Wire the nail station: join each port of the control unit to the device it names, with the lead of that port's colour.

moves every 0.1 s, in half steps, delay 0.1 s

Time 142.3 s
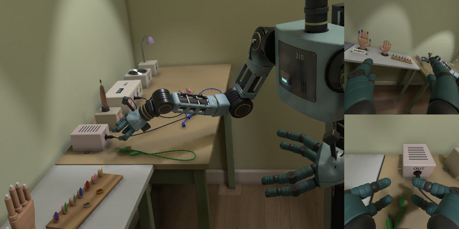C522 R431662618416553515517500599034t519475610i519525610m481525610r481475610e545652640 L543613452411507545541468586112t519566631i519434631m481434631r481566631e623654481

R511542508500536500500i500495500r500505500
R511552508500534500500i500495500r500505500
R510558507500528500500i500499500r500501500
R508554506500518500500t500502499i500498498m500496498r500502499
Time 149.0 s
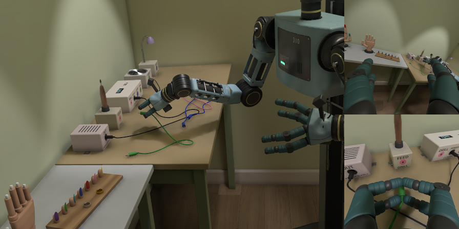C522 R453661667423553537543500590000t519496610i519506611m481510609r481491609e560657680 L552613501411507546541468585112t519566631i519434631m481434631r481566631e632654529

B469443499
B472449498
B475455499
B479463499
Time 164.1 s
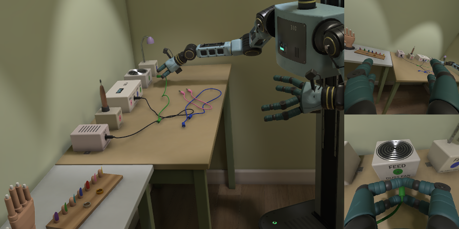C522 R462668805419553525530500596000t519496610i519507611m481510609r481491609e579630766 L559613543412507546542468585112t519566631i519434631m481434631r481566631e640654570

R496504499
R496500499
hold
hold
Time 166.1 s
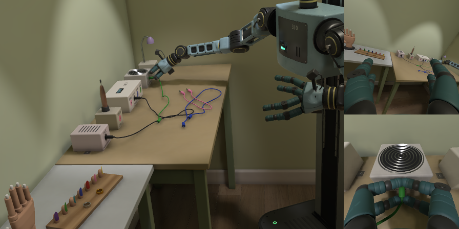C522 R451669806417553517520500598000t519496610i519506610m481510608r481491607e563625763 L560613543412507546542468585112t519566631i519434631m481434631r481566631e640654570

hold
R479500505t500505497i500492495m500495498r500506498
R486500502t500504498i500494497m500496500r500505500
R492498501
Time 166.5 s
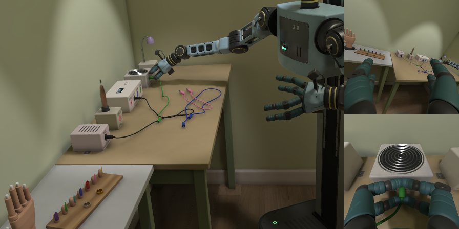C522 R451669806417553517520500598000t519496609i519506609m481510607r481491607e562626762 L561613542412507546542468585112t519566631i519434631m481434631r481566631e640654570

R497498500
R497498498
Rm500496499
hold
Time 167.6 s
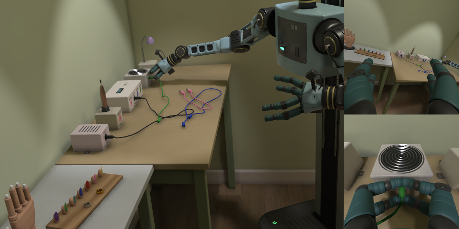C522 R452669806417553517520500598000t519494610i519508610m481511608r481491608e565625764 L559613543412507546542468585112t519566631i519434631m481434631r481566631e640654570

R531474495
R540464492
R544458490
R543458489r500499500
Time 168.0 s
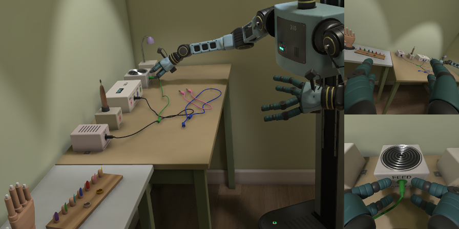C522 R455666806417553517520500598033t519475610i519524610m481525610r481475610e571622768 L559613543412507546542468585112t519566631i519434631m481434631r481566631e640654570

R533466492
R521476495
R511488498
hold
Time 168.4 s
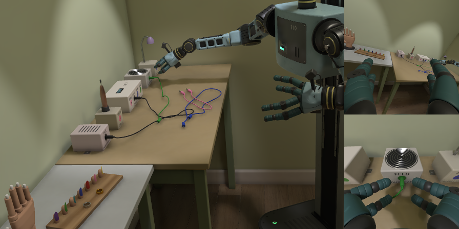C522 R461661804417553517520500598035t519474610i519526610m481526610r481474610e579621771 L559613543412507546542468585112t519566631i519434631m481434631r481566631e640654570

R503498500
hold
hold
R502492467500488500500
R501484434500476500500e514496505
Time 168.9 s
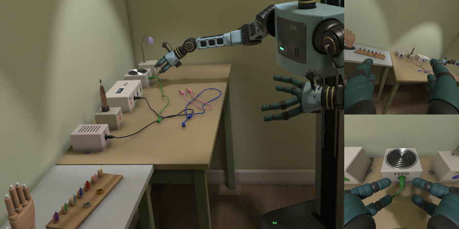C522 R461660804417553516519500598035t519474610i519526610m481526610r481474610e579621771 L559613543412507546542468585112t519566631i519434631m481434631r481566631e640654570

R499478398501464498500e517496504
R500474380500458497500e515496503
R499476367500454497500e509498501
R500478362500452497500e503500500
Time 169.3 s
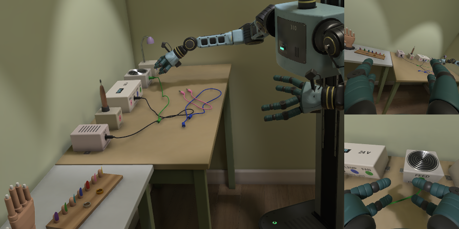C522 R461657788416554501500500600035t519474610i519526610m481526610r481474610e582620772 L559613543412507546542468585112t519566631i519434631m481434631r481566631e640654570

R501482361500450497500e496500499
R501484361498448499500e488500499
R501486361498448499500
R501486361500450500500
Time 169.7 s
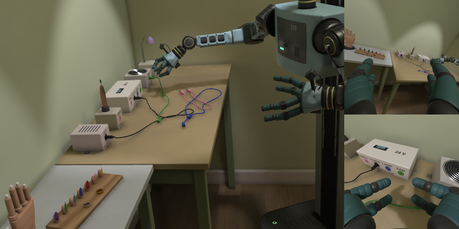C522 R461654765420555478473500596035t519474610i519526610m481526610r481474610e582620772 L559613543412507546542468585112t519566631i519434631m481434631r481566631e640654570

R504490360500450500500
R504494360500450500500
R504496360498448499500
R503498362498448499500
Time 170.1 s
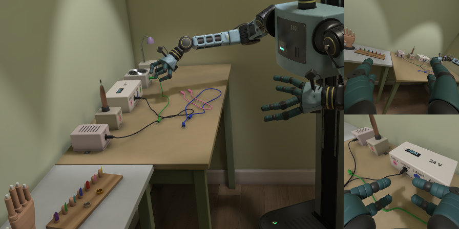C522 R461653741429555457448499585035t519474610i519526610m481526610r481474610e577620771 L559613543412507546542468585112t519566631i519434631m481434631r481566631e640654570

R505502363498450499500
R506504364499450502500
R506508364499450502500
R506512364499450502500
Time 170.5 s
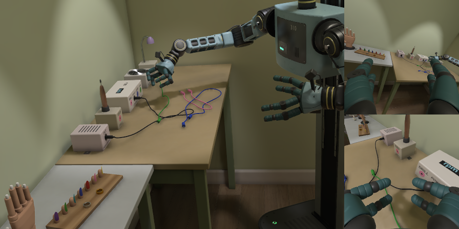C522 R461654718444556439426500567035t519474610i519526610m481526610r481474610e568621769 L559613543412507546542468585112t519566631i519434631m481434631r481566631e640654570

R507516363497450500500
R506520364497450500500
R506522369497452500500
R506524379496454502500
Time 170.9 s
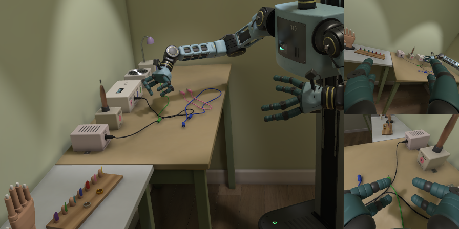C522 R463657696463555425410500544035t519474610i519526610m481526610r481474610e558628759 L559613543412507546542468585112t519566631i519434631m481434631r481566631e640654570

R506522399496462502500
R506520423498472503500
R504512454499484502500
hold
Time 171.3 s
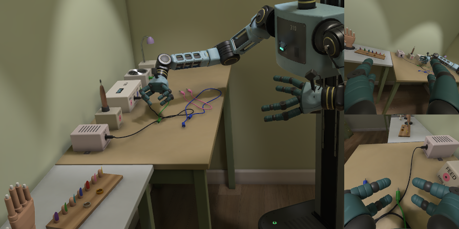C522 R463661679479553418403500524035t519474610i519526610m481526610r481474610e549633747 L559613543412507546542468585112t519566631i519434631m481434631r481566631e640654570

hold
hold
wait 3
R502500504
hold
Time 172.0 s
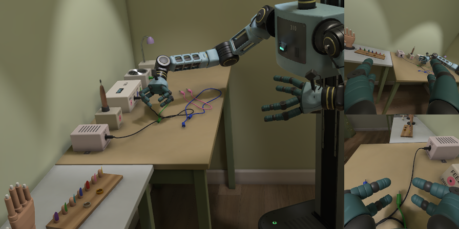C522 R463661677481553417403500523035t519474610i519526610m481526610r481474610e548633745 L559613543412507546542468585112t519566631i519434631m481434631r481566631e640654570

hold
hold
hold
R507524500t500504499i500491499m500491499r500504499
R513548502500502500500
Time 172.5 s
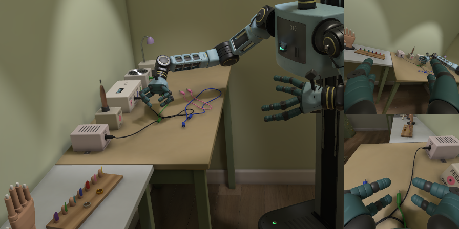C522 R463662678481553417403500523035t519475610i519525610m481526610r481474610e548633745 L559613543412507546542468585112t519566631i519434631m481434631r481566631e640654570

R515568503t500504499
R512570504t500505500r500505500
R509558501500502500500t500505500r500505500
R504542501t500501500r500501499
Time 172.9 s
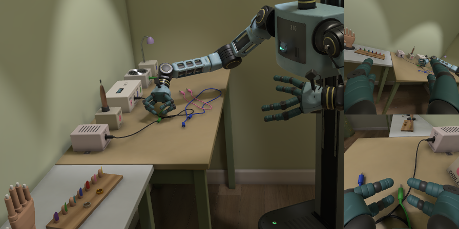C522 R465672678480553417403500523020t519480609i519517609m481517609r481479609e550636744 L559613543412507546542468585112t519566631i519434631m481434631r481566631e640654570

R503524500t500501499i500496498m500496498r500503498
R502512501t500501500i500499500m500499500r500501500
Rt500502499i500498498m500497498r500503499
Rt500504499i500496498m500496498r500505498
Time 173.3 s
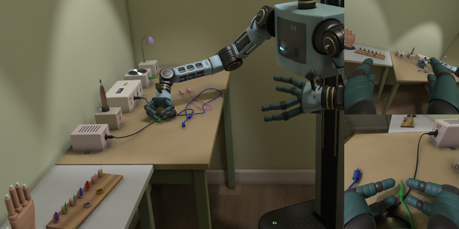C522 R466677678480553418403500524016t519482609i519515609m481515609r481482608e551638742 L559613543412507546542468585112t519566631i519434631m481434631r481566631e640654570

Rt500501501i500502501m500501501r500501501
hold
hold
Rt500499500m500502501
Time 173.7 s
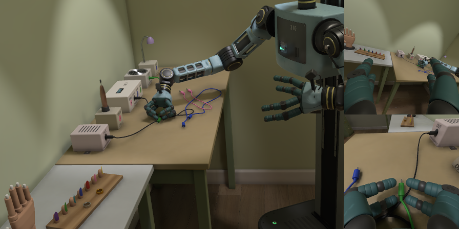C522 R466677678480553418403500524016t519484609i519516609m481515609r481484609e551638742 L559613543412507546542468585112t519566631i519434631m481434631r481566631e640654570

Rm500502500
R501500498t500505500i500495500m500495500r500505500
R501500496m500495500
Rt500505500i500495500r500505500
Rt500505500i500495500m500495500r500505500
Rt500505500i500495500m500495500r500505500
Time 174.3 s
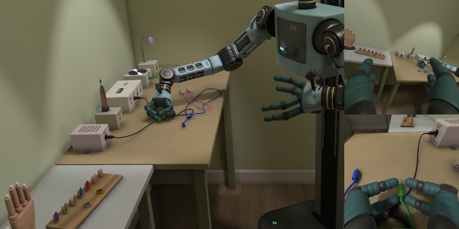C522 R466677678480553418403500524008t519488609i519512609m481512609r481488609e550638742 L559613543412507546542468585112t519566631i519434631m481434631r481566631e640654570

Rt500505500i500495500m500495500r500505500
Rt500505500i500495500m500495500r500499500
Rt500505500i500495500m500499499r500499499
Rt500505500i500494500
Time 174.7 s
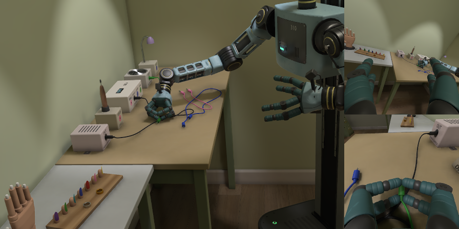C522 R466677678479553418403500524000t519494610i519507610m481510610r481490610e550638742 L559613543412507546542468585112t519566631i519434631m481434631r481566631e640654570

Rt500505499i500494499
Rt500502498i500497497m500499499r500501499
Rt500504496i500495495m500495498r500504498
Rt500505495i500492493m500493496r500506497
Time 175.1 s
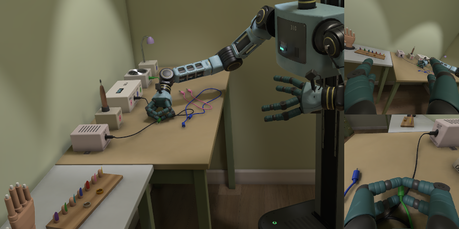C522 R466677678480553418403500524000t519495612i519507612m481509609r481489609e550638742 L559613543412507546542468585112t519566631i519434631m481434631r481566631e640654570

Rt500506495i500491493m500492495r500508496
R503496500
R503490500e497492508
R502480501r500507495
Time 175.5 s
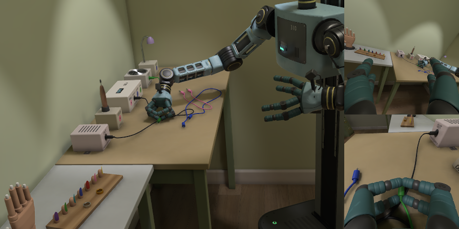C522 R466677678480553418403500524000t519496610i519507610m481509609r481489609e550638742 L559613543412507546542468585112t519566631i519434631m481434631r481566631e640654570

R502466501
R502456501
R502448501
R503456500
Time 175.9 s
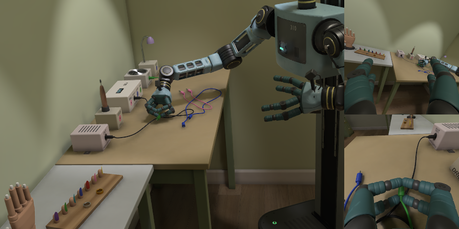C522 R466673678479553418403500524000t519496610i519507610m481509610r481490609e550636744 L559613543412507546542468585112t519566631i519434631m481434631r481566631e640654570

R503470500
hold
hold
hold
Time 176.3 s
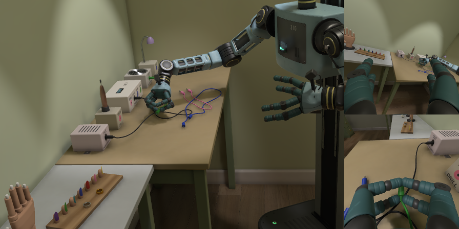C522 R466667678479553418403500524000t519496610i519507610m481509610r481490609e550635746 L559613543412507546542468585112t519566631i519434631m481434631r481566631e640654570

hold
R500498500500504500500i500492494m500493495r500506495
R499496502500510500500t500505497i500493495m500494496r500506496
R499494502500520500500r500505497
R498490503500530500500t500504497m500495497
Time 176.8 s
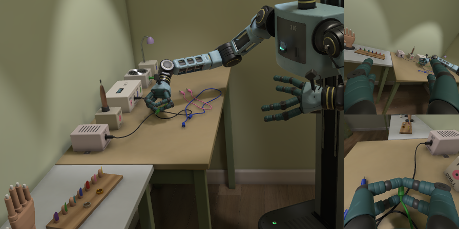C522 R465667678477553418404500527000t519496610i519507610m481509609r481490609e550635746 L559613543412507546542468585112t519566631i519434631m481434631r481566631e640654570

R498486503500538500500i500494496
R495484504500544500500r500504497
R497484505500546500500t500504497
R498484503499544502500
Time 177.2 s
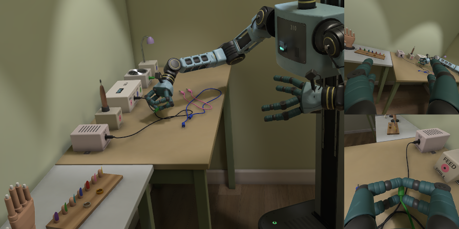C522 R464665678460554426412500547000t519496610i519507611m481509610r481489609e555634751 L559613543412507546542468585112t519566631i519434631m481434631r481566631e640654570

R499486502499540502500
R499488502499532502500
R500490500499522502500
hold
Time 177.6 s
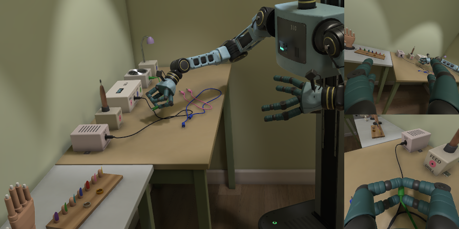C522 R463663679445553436424500565000t519496610i519507611m481509610r481489609e558633755 L559613543412507546542468585112t519566631i519434631m481434631r481566631e640654570

hold
Rm500496497
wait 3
R499488522501510498500
R496476544501522498500t500505496i500492494m500494496r500506496
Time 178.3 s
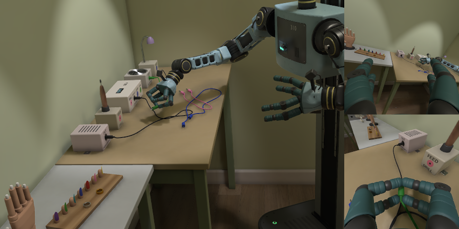C522 R463662679442553438427500568000t519496610i519507611m481509610r481489609e559633755 L559613543412507546542468585112t519566631i519434631m481434631r481566631e640654570

R495468573502534497500t500506496i500491494m500493495r500507496
R495466593501540498500r500507496
R495472610501544498500r500507495e540472541
R496480623501546498500
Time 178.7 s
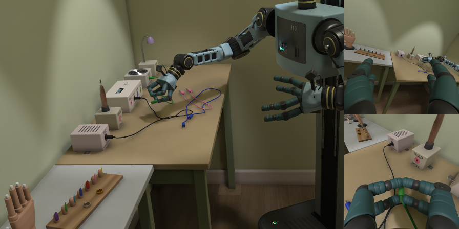C522 R462658689434554448438500578000t519496610i519507610m481509610r481489609e562630760 L559613543412507546542468585112t519566631i519434631m481434631r481566631e640654570

R495490627500546500500
R496498633500546500500
R496504633502544501500
R495510634502544501500
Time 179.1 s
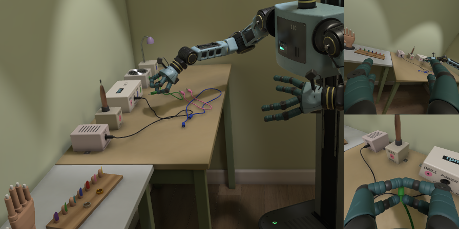C522 R461656710423554466460501592000t519496610i519507611m481509610r481489609e570627765 L559613543412507546542468585112t519566631i519434631m481434631r481566631e640654570

R495516634502544501500e540520499
R493522633502544501500e535524493
R492528632502544501500e527528487
R490534628500544503500e518534481
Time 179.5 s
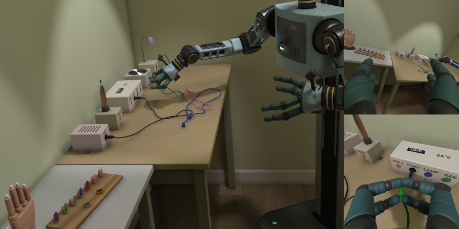C522 R459658732417554485483500599000t519496610i519507611m481509610r481489609e577629766 L559613543412507546542468585112t519566631i519434631m481434631r481566631e640654570

R485542620500542503500
R482546608500540503500
R481542582500534500500
R481536558500528500500
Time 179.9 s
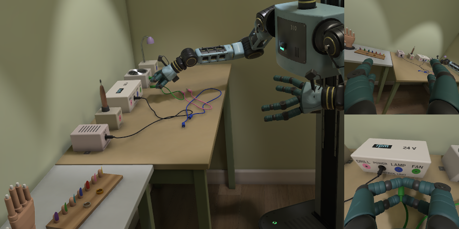C522 R457664752415553505506500600000t519496610i519507611m481509610r481489609e579634763 L559613543412507546542468585112t519566631i519434631m481434631r481566631e640654570

R487524532
R492512514
R497504505502504501500
hold
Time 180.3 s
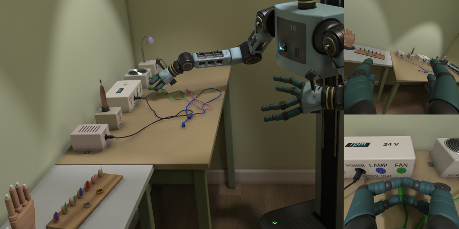C522 R454669760417553515518500598000t519496610i519507611m481509610r481489609e576638759 L559613543412507546542468585112t519566631i519434631m481434631r481566631e640654570

hold
hold
R503498500
hold
R500498500
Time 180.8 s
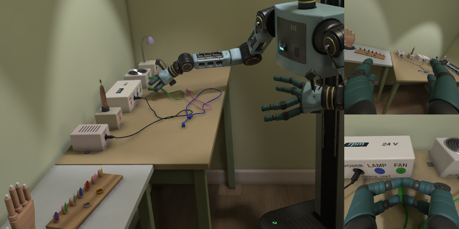C522 R454669760417553516519500598000t519496610i519507611m481509610r481489609e576639758 L559613543412507546542468585112t519566631i519434631m481434631r481566631e640654570

R497498500
R496498499
R494498498
R494498498
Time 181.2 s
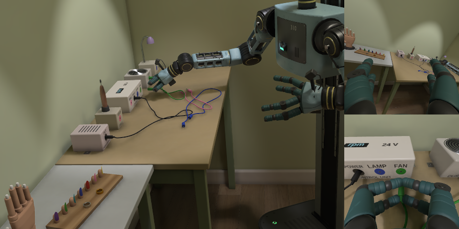C522 R453669760417553516519500598000t519496610i519507611m481509610r481489609e575639758 L559613543412507546542468585112t519566631i519434631m481434631r481566631e640654570

hold
hold
hold
hold
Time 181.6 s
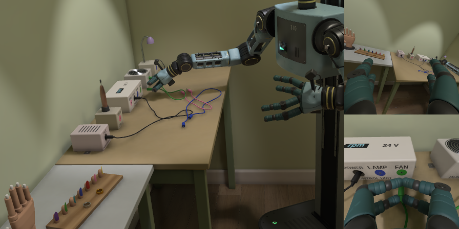C522 R452669760417553516519500598000t519496610i519507611m481509610r481489609e574639758 L559613543412507546542468585112t519566631i519434631m481434631r481566631e640654570

hold
hold
R503498500
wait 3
R494498501
R489498502
R483498503
R480498503
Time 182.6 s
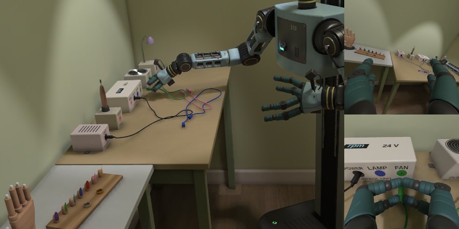C522 R451669760417553516519500598000t519496610i519507611m481509610r481489609e574639757 L559613543412507546542468585112t519566631i519434631m481434631r481566631e640654570

R482498504
R482498504
R484500506
R481498506
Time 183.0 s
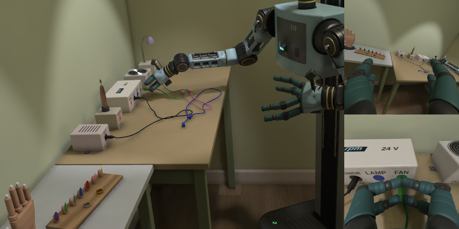C522 R448669761417553516519500598000t519496610i519507611m481509610r481489609e570638757 L559613543412507546542468585112t519566631i519434631m481434631r481566631e640654570

R483500507
R481498506500500500500e478488499
R481500506
R478500506m500493495
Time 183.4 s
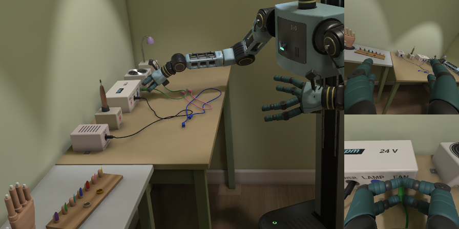C522 R445669762417553516519500598000t519496610i519507611m481508609r481489609e567638756 L559613543412507546542468585112t519566631i519434631m481434631r481566631e640654570

R477502505
R477502505
R477498505i500491494
Ri500491494
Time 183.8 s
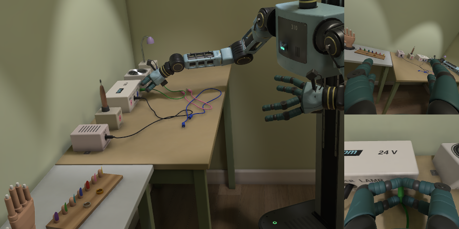C522 R443669762417553516519500598000t519496610i519507610m481508608r481489608e565637756 L560613543412507546542468585112t519566631i519434631m481434631r481566631e640654570

R483498503
R490498503
R497496500
R502496501
